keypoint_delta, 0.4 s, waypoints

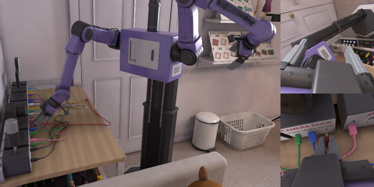R -513 623 1121, -61 74 -28, -41 0 91, 12. L 440 220 1092, -18 67 72, -21 69 -70, 94. Base. Camera 675, 2 36 93, 100 -5 0

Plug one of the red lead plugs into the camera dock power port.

R488501496493500511503500490 L500500500 B500500500
